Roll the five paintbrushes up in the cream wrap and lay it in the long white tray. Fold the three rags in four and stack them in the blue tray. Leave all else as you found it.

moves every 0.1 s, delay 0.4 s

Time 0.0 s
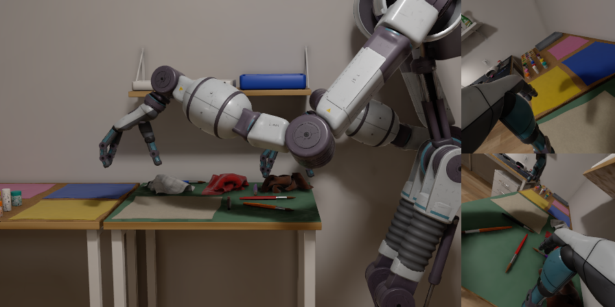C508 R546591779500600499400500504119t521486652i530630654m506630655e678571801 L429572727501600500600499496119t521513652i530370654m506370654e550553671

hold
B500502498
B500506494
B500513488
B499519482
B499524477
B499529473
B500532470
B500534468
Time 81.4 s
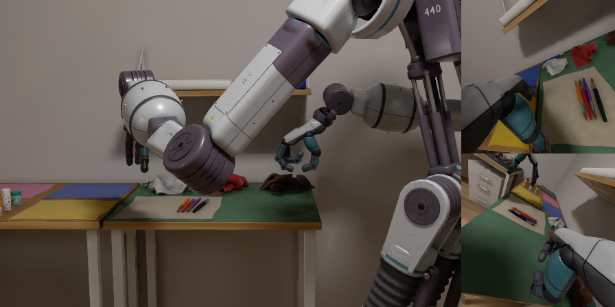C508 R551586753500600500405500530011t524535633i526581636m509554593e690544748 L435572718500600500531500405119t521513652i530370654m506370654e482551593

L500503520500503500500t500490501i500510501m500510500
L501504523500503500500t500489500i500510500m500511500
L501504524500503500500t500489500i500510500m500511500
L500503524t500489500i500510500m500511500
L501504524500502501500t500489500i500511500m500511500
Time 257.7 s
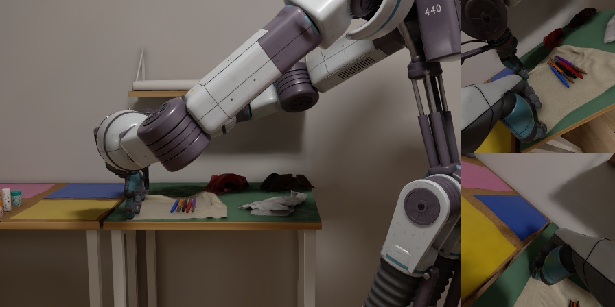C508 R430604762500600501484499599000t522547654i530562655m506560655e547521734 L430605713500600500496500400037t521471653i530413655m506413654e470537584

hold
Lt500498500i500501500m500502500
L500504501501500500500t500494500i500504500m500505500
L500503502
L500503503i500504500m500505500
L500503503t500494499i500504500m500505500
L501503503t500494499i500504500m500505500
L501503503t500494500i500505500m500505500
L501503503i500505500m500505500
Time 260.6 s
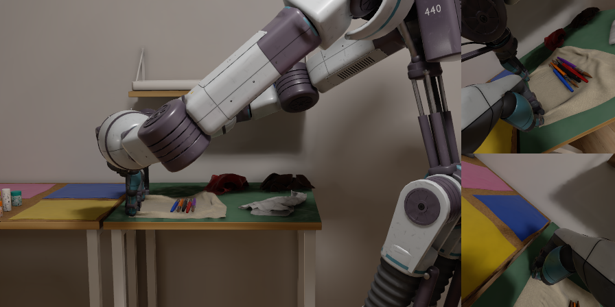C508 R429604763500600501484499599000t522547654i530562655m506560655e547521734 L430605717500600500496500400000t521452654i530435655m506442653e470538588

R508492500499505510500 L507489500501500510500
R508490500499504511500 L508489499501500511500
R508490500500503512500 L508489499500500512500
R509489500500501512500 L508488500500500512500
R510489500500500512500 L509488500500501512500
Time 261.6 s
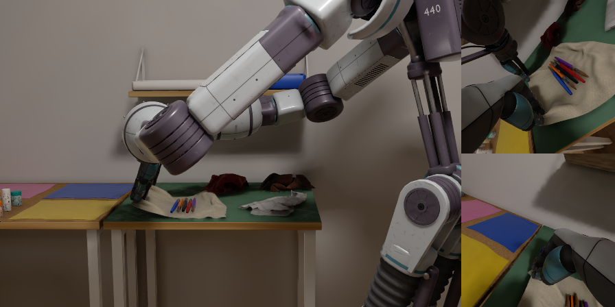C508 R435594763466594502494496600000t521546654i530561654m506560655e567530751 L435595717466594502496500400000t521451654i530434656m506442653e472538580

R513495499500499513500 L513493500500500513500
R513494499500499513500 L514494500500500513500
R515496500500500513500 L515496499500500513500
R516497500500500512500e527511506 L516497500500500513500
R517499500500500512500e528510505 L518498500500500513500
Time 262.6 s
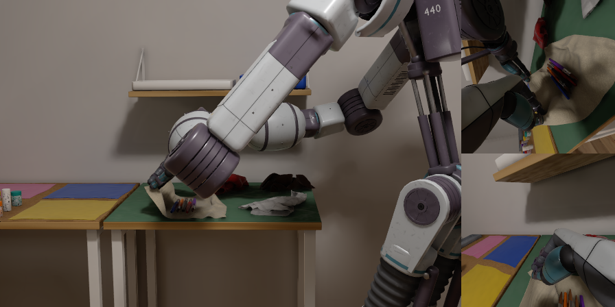C508 R449585762427568503497493600000t521546654i530561654m506560655e598541761 L448587717427568504495500400000t521451654i530434656m506442653e485549575

L506501500
R501501500 L502501500500500501500
hold
R501502500500500500500
hold
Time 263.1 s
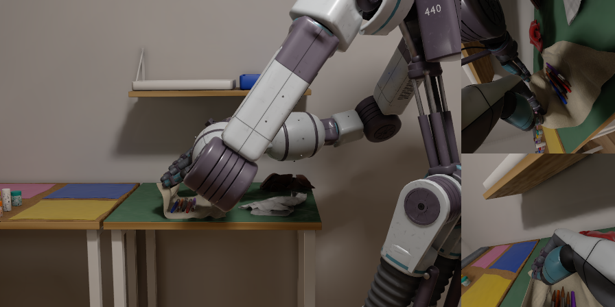C508 R457584762416555503498491600000t521546654i530561654m506560655e612547761 L456586716416555504496500400000t521451654i530434656m506442653e493556575

hold
hold
hold
R503502500 L503500500
R507503500500500501500 L507501499500500501500
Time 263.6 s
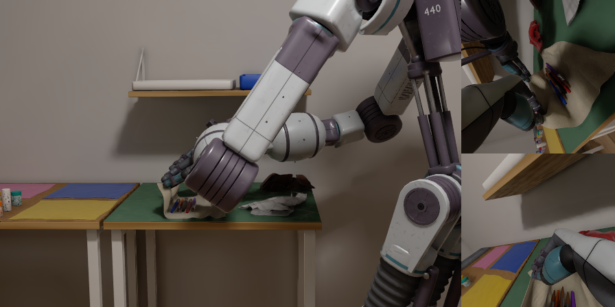C508 R457585762416554503498491600000t521546654i530561654m506560655e613547761 L457586716416554504496500400000t521451654i530434656m506442653e494556575

R512504500500500502500 L511503499500500502500
R515505499500500503500e514503501 L514504500500500502500
R515506499500500503500e515503501 L515505500500500503500e507505501
R516508500500500503500e515504500 L514506499
R515509500 L514507499500500502500
R514509499500500501500 L514508500
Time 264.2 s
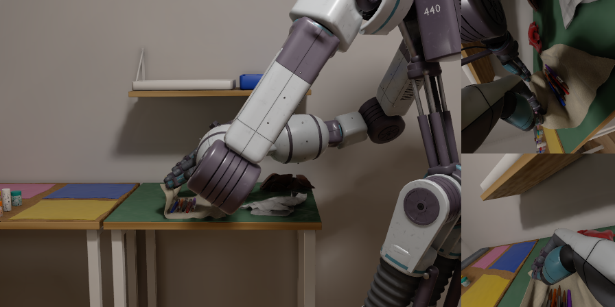C508 R460586762416554503498491600000t521546654i530561654m506560655e616548761 L459587716415553504496500400000t521451654i530434656m506442653e496557574

R514510500 L513509500
R514513500 L512511500
R512513500e513508492 L512513500
R511512499e514512487 L511512500
R509510500e511510489 L508510500
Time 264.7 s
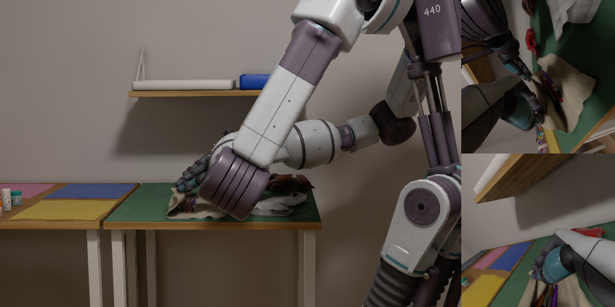C508 R468590761413550503499491600000t521546654i530561654m506560655e624550761 L467590716414550504496500400000t521451654i530434656m506442653e500560574

R506508500e506505495 L505508500
L503505500
hold
hold
hold
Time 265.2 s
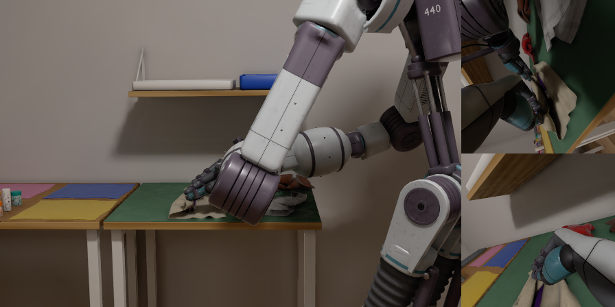C508 R475596761414550503499491600000t521546654i530561654m506560655e631554756 L473596716413550504496500400000t521451654i530434656m506442653e505563574

hold
hold
hold
R500499500
hold
hold
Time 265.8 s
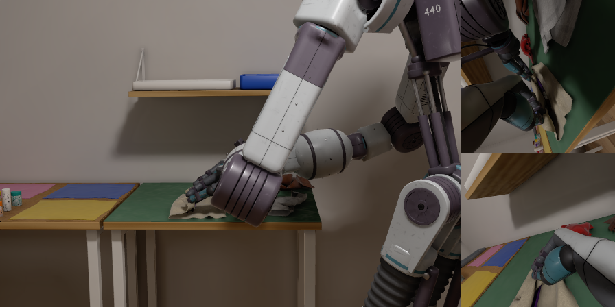C508 R475597761413550503499491600000t521546654i530561654m506560655e632554756 L474597716414550504496500400000t521451654i530434656m506442653e506564574

hold
R503500500 L502500499
R506501500 L505500499
R507501500 L507501500
R506500500 L507501500
R506500500 L506501500
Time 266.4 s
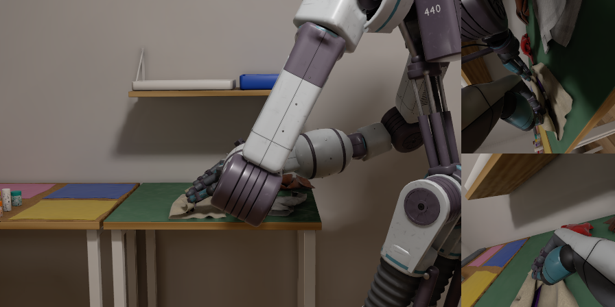C508 R475597761413550503499491600000t521546654i530561654m506560655e632554756 L474597716414550504496500400000t521451654i530434656m506442653e506564574

R506501499 L506501500
hold
R501500500
hold
L500500500
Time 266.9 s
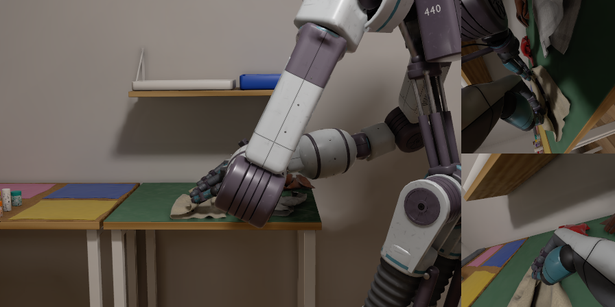C508 R479597761413550503499491600000t521546654i530561654m506560655e635554756 L477598715414550504496500400000t521451654i530434656m506442653e508565574

hold
hold
Rt502521492m500495497 Lt503481493
R501500500t501512495i499499500m500502499 Lt502490496i499507497m500495500
Rt500496498i499512502m500512500 L501500500t501509500i500488501m499480504
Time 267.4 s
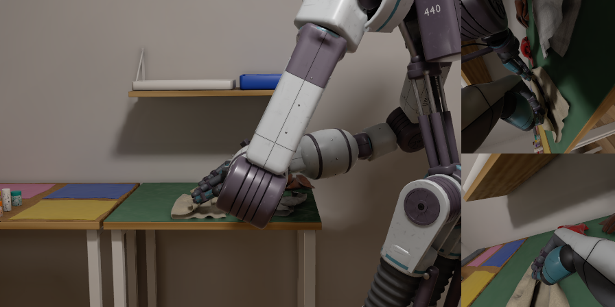C508 R479597761413550503499491600000t521546654i530561654m506560655e636554756 L478598715414550504496500400000t521451654i530434656m506442653e508565574

Rt500484499i499523501m500525501 Lt501518500i499481500m500478502
Rt501481500i500523500m500523501 Lt501522500i500481499m500478501
Ri500520498m500516500 Lt500515500i500485499
Rt500494500i500510498 Li500494499m500492500
hold
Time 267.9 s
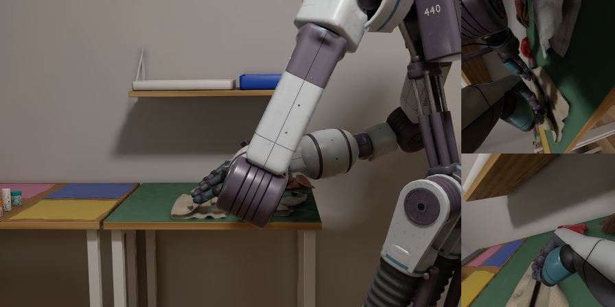C508 R480597761413550503499491600000t520546653i530563655m506563654e636554756 L478598715414550504496500400000t520451653i530433655m506436654e508565574

Lm500498500
hold
hold
R501500500 L501500500
R502500500 L502500500
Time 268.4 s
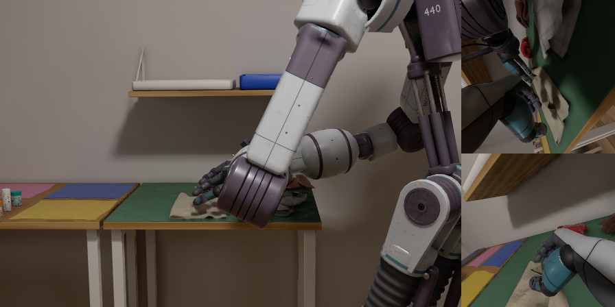C508 R480597761413550503499491600039t521528653i529587654m506587654e636554756 L478598715414550504496500400038t521471653i530413655m506413655e509565574

R504501500 L504501500
R505501500 L505501500
R506501500 L506501500
R507500500 L507500500
R509499499e508497503 L509499499
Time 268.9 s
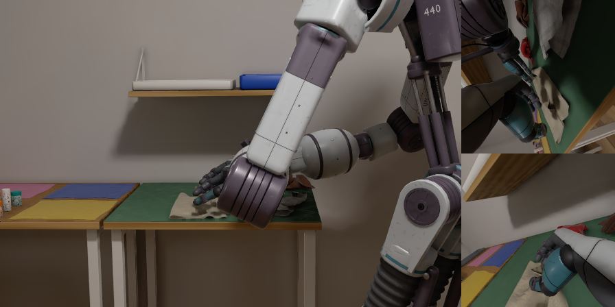C508 R480597761413550503499491600039t521528653i529587654m506587654e636554756 L478598715414550504496500400039t521472653i530413654m506413655e509565574

R511497499e509496504 L511498499
R511496500e510496504 L512496500
R511495500e510497503 L511494500
R509493500e509496503 L509492500
R507492500e507496503 L507492500
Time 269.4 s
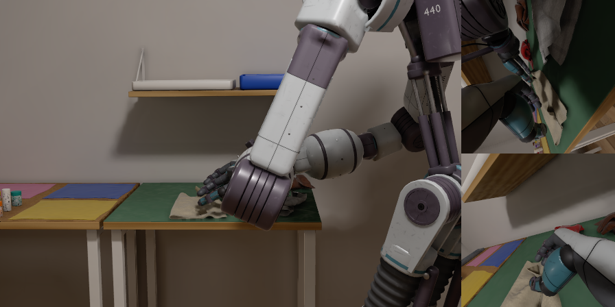C508 R484597760413550503499491600039t521528653i529587654m506587654e640554757 L482598715414550504496500400039t521472653i530413654m506413655e511566574

R504495500e504498502
Re501500501 L501499500499500500500
hold
hold
hold
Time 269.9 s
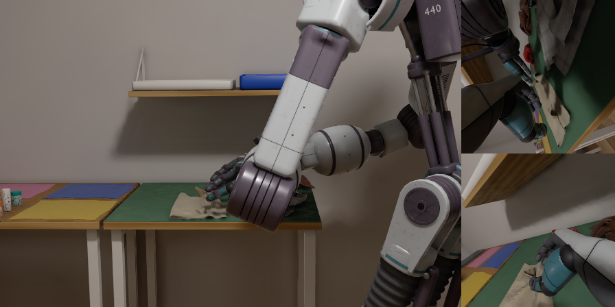C508 R489594760413550504499491600039t521528653i529587654m506587654e645551758 L487594715414550504496500400039t521472653i530413654m506413655e513567574

Re504509489
Re509517478
Re510520474
Re508519473
Re507519471
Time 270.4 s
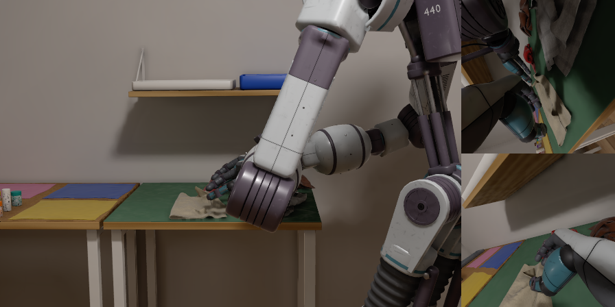C508 R490594760413550504499491600039t521528653i529587654m506587654e645551759 L488594715414550504496499400039t521472653i530413654m506413655e513567575

Re506519470
Re506519468
Re504518467
Re503513474
hold
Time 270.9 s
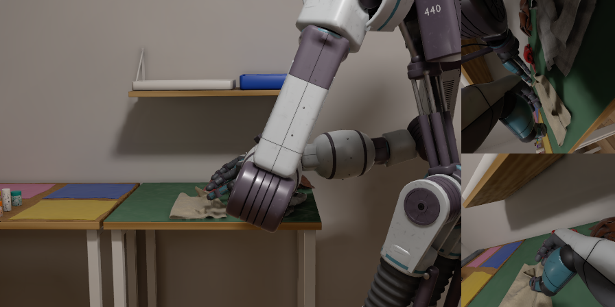C508 R489594760414550503499491600039t521528653i529587654m506587654e649561746 L488594715414550504496499400039t521472653i530413654m506413655e513567575

hold
hold
hold
hold
R501499500501499497500 L499499500500500497500t500503500i500497500m500497500
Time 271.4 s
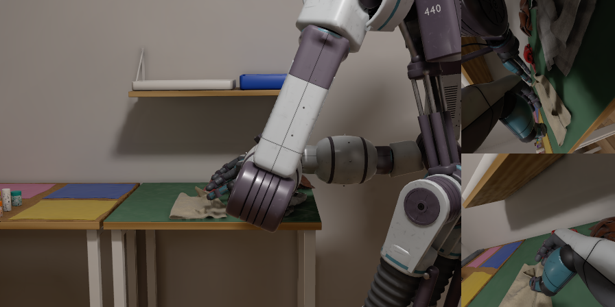C508 R490594760414550503499491600039t521528653i529587654m506587654e651568732 L488594715414550504496499400039t521472653i530413654m506413655e513567575

R501498501502499494500 L498497500500499494500t500506500i500493500m500494500
R500496503503498491500 L495495502500499491500t500509500i500490500m500490500
R501497504503496488500 L494495503500500488500t500510500i500490500m500490500
R501496505503496486500 L493494503500500486500
R501496504503496485500e490485526 L493496503500500485500
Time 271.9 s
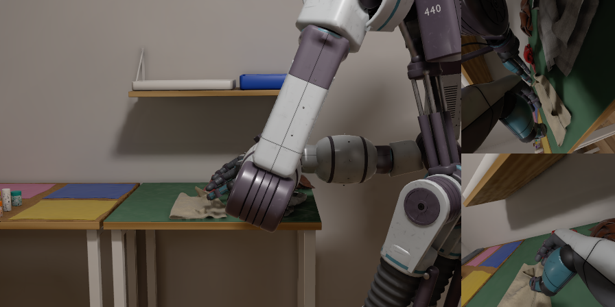C508 R490593760415552503498490599039t521528653i529587654m506587654e651568733 L487594715415553503496499400041t521473653i530411654m506411655e513567575

R500496503504495485500e489485526 L492496504500500485500
R500497505504495485500e487486523 L491496505500500485500
R500498504503496485500e485488519 L490497507500500485500
R499496504504496485500 L490497507500500486500
R498497504503495485500 L489498507500500486500
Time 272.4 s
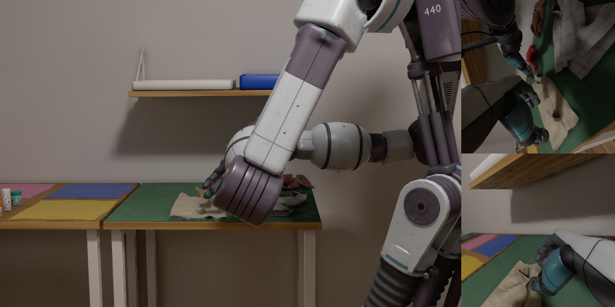C508 R491592762429571502489486598039t521528653i529587654m506587654e648562744 L485592716430571503496500400063t521484653i530400654m506400655e507565577

R498499504502494486500 L489499508500500485500
R498499504502493486500 L488499510500500486500
R497499505502493486500 L489501511499500486500
R497500505501493486500 L488501513500500486500
R498501504501493486500e481485515 L487502516500500486500
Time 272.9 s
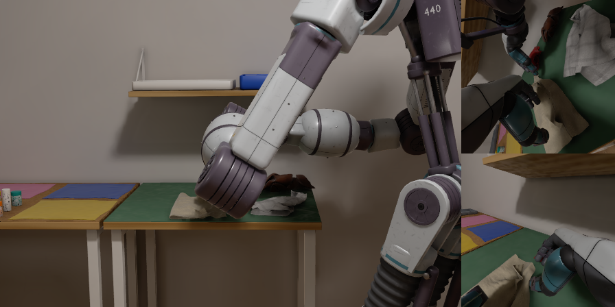C508 R491592764451587502476485596039t521528653i529587654m506587654e640556754 L480592720451587502496500400063t521484653i530400654m506400655e498561581

R498501503501493486500 L486504517500500486500
R497501504502493486500 L485504518500500486500
R497502504501493486500 L486505518500500486500
R497502503501494488500 L487505518500500488500
R498502503501495490500 L489504515500500490500
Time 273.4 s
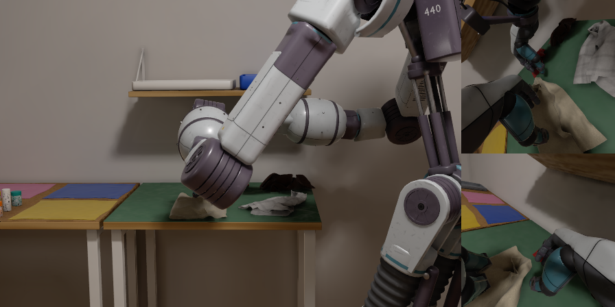C508 R491593766476597499460490591039t521528653i529587654m506587654e631549762 L475593727476597500496499400063t521484653i530400654m506400655e491558589

R499502502501496493500 L492503511500500493500
R499500501500498496500 L496501505501500497500
hold
hold
L500500500
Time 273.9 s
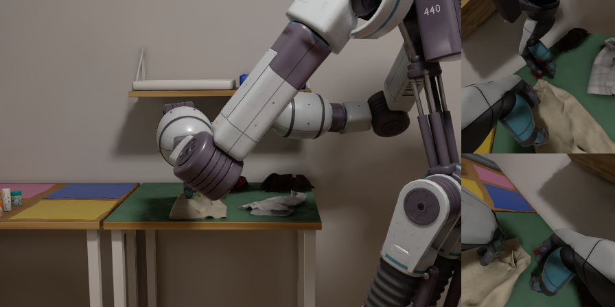C508 R491594768498600500448499586039t521528653i529587654m506587654e621543766 L470596737498600499496499400063t521484653i530400654m506400655e487556600

L500501500
L500504500
L500507500
L500508501500500499500
L499508501
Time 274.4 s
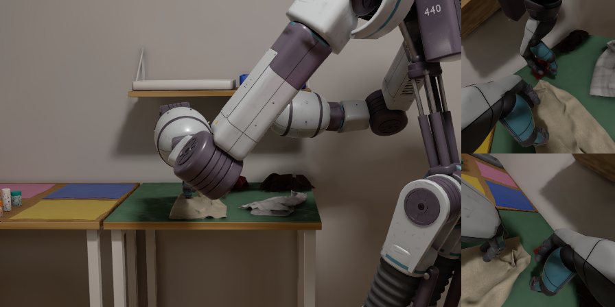C508 R491594768500600500447500585039t521528653i529587654m506587654e620543767 L469596737500600500496500400063t521484653i530400654m506400655e487555601

L499505500
hold
hold
hold
hold
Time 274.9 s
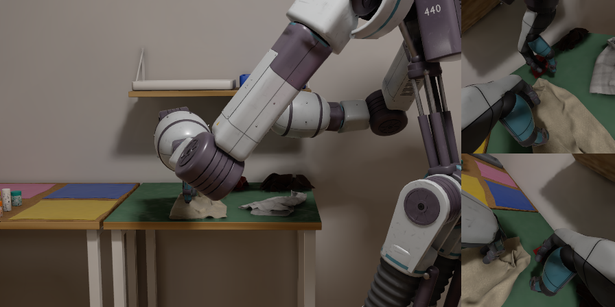C508 R491594768500600500448500585039t521528653i529587654m506587654e620543767 L469599738500600500496500400063t521484653i530400654m506400655e487556602

L500501500
L500502500
L500504500
L500505500
L500505500
L500505500500500501500
L500504500
L500500500500500500500
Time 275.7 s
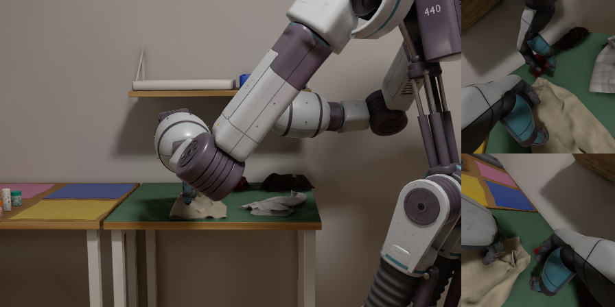C508 R491594768500600500448500585039t521528653i529587654m506587654e620543767 L469600737500600500496500400063t521484653i530400654m506400655e488556601

Lm500499500
hold
hold
hold
hold
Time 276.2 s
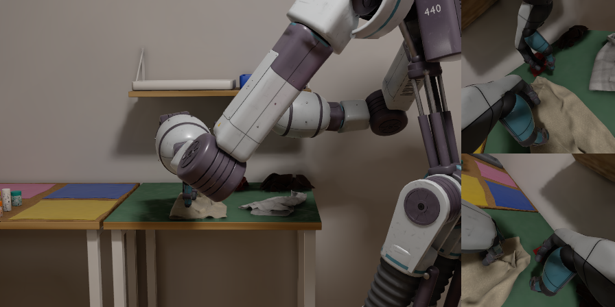C508 R491594768500600500448500585039t521528653i529587654m506587654e620543767 L469602737500600500496500400063t521484653i530400654m506400654e488557601

hold
L499500500m499499500
L497501500
L494501500
L493500500
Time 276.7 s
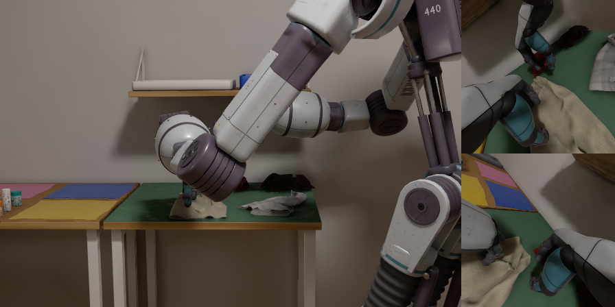C508 R491594768500600500448500585039t521528653i529587654m506587654e620543767 L469602737500600500496500400063t521484653i530400654m506400654e488557601

L492500500m500499501
L491500501
L491500501m501500500
L493500500
L494500499
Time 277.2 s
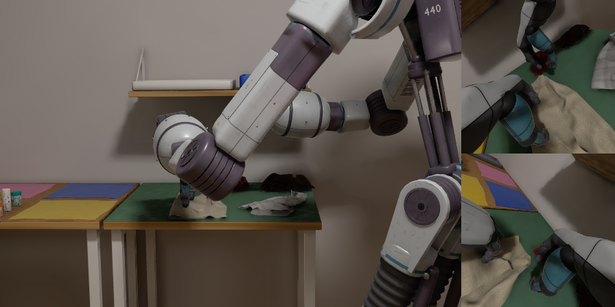C508 R491594768500600500448500585039t521528653i529587654m506587654e620543767 L467602737500600500496500400064t521484653i530400654m505399654e488556602

L496500500m500501500
L498500500
hold
hold
L500501500
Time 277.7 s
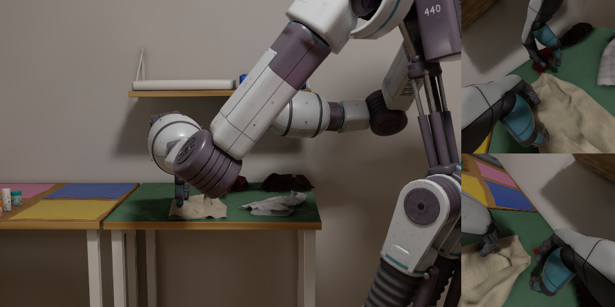C508 R491594768500600500448500585039t521528653i529587654m506587654e620543767 L463602738500600500496500400064t521484653i530400654m506399654e486555603

L499502500502500500500
L497502499504499500500
L495502499
L494501499501500500500i500499500
L493501500
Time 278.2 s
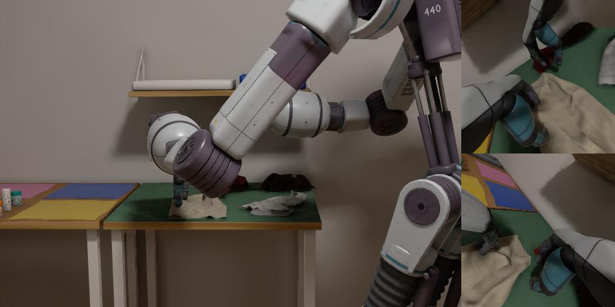C508 R491594768500600500448500585039t521528653i529587654m506587654e620543767 L462602738500600500496500400063t521484653i530400654m506400655e486555603

L492501501
L493501501
L495501500
L497501500
hold
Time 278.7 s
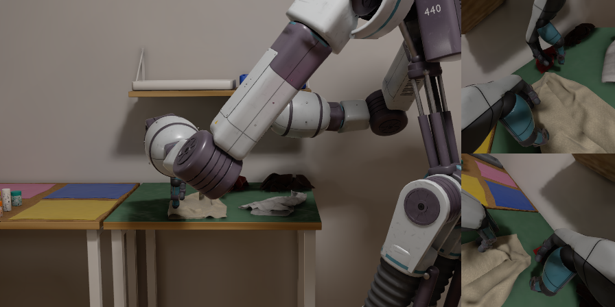C508 R491594768500600500448500585039t521528653i529587654m506587654e620543767 L460602738500600504496504400064t521484653i530400654m506400655e486555601

hold
hold
Lt499501500
hold
hold
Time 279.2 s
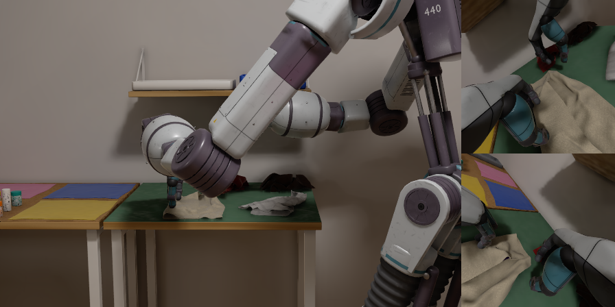C508 R491594768500600500448500585039t521528653i529587654m506587654e620543767 L457602738500600504496504400064t522484653i530400654m506400655e485554602

L500499500t499500500
L500493499t500496500i500504500m500504500
L501487499t500492500i500507500m500507500
L504486497t500489500i500510500m500510500
L508490493499500500500t500499500i500502500m500501500
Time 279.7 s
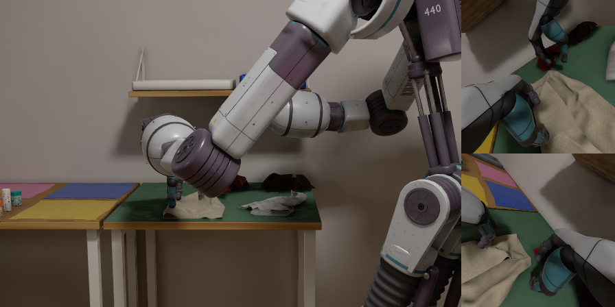C508 R491594768500600500448500585039t521528653i529587654m506587654e620543767 L457602738500600504496504400064t522484653i530400654m506400655e485554602

L514494488t500494499i500504499m500502499
L520496484499501499500t500501500i500501500m500502500
L525498479498501499500t500497500i500504500m500505500
L528498477t500497501i500503501
L529499478499500500500t500496500i500504500m500503500
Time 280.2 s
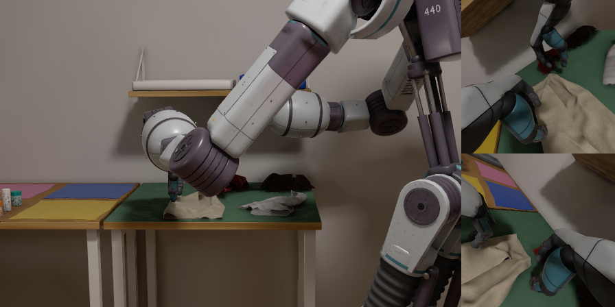C508 R491594768500600500448500585039t521528653i529587654m506587654e620543767 L459597736500600503497503400047t521476653i530408654m506408655e485554600

L527500480498500500500t500495499
L526502482t500499500
L525505483t500497500i500502500m500501500
L524508484t501493499i500506499m500503499
L522509486t500501500i500500501m499500500
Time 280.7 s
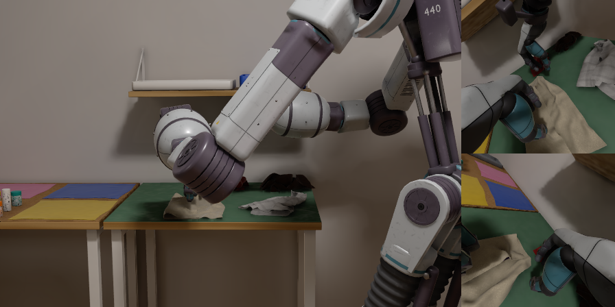C508 R491594768500600500447500585039t521528653i529587654m506587654e620543767 L472596725500600501496501400041t521473653i530411655m506412654e488555588

L517509489i500498500m500499500
L512507493
L507504497
hold
hold
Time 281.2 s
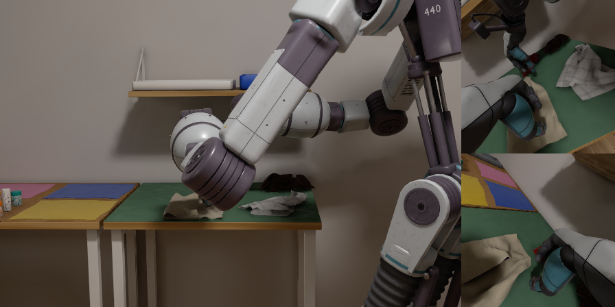C508 R491594768500600500447500585039t521528653i529587654m506587654e620543767 L485599715500600500496500400031t522467652i530416654m506414654e493556577

hold
L500503499
L501505499
L502506499
L502506499
L502507499
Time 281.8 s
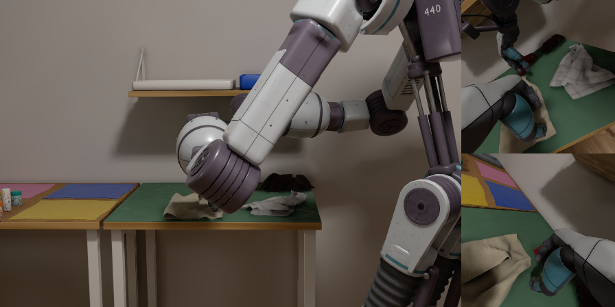C508 R491594768500600500448500585039t521528653i529587654m506587654e620543767 L489601713500600500496500400038t521471653i530413654m506412654e495557575

L502506499
L501504499
hold
L500500500
hold
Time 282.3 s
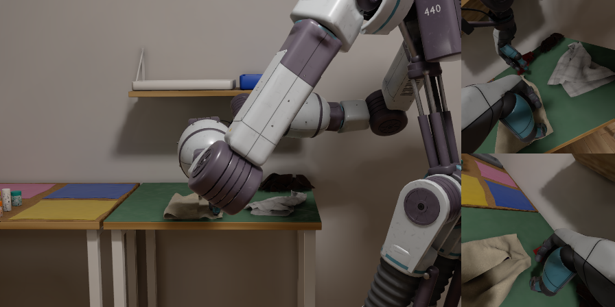C508 R491594768500600500448500585039t521528653i529587654m506587654e620543767 L490604713500600500496500400038t521471653i530413654m506412654e496557575

hold
L500501500
L500503500
L500504500
L500503500
L500504500
hold
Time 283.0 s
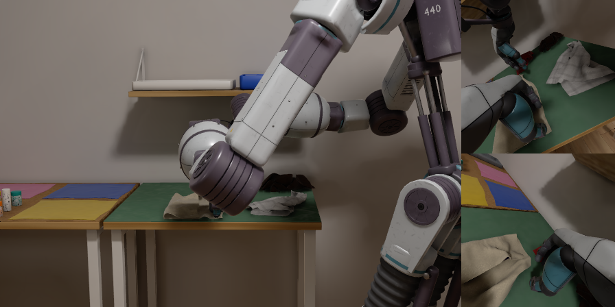C508 R491594768500600500448500585039t521528653i529587654m506587654e620543767 L490605713500600500496500400038t521471653i530413654m506412654e496558574

L500503500t500499500
hold
Lt500499501
Li500500501
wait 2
Lt500497500i500502500m500501501
Lt500493499i500505499m500504500
L500503501i500507499m500505500
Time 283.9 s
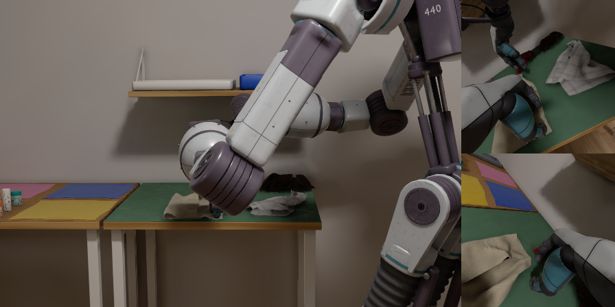C508 R491594768500600500448500585039t521528653i529587654m506587654e620543767 L490605713500600500496500400038t521471654i530413655m506412654e496558575

Li500506500m500506500
Lt500495500i500504500m500505500
Li500504500m500505500
Lt500496500i500505500m500505500
Lt500495500i500505500m500505500
Lt501494500i500505500m500505500
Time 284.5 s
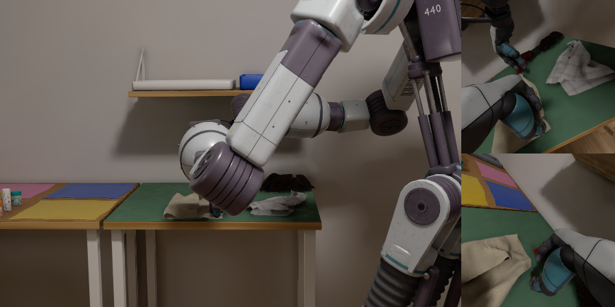C508 R491594768500600500447500585039t521528653i529587654m506587654e620543767 L490605713500600500496500400027t521466653i530420655m506418655e496558575

L500504500t501494500i500505500m500505500
Lt501494500i500505500m500505500
L500503500t500493499i500505500m500505500
Lt500492499i500506500m500505500
Lt500493500i500506500m500505500
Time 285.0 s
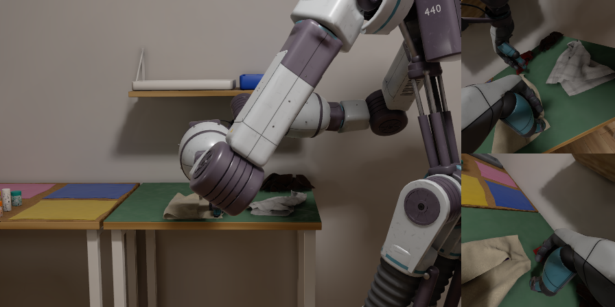C508 R491594768500600500448500585039t521528653i529587654m506587654e620543767 L490605713500600500496500400016t521462654i530426655m506426655e496558575

Lt500495500i500506500m500506500
Lt500495500i500507499m500506500
L500504499t500493500m500506500
Lt500495499
Lt501490497i500509497m500503498
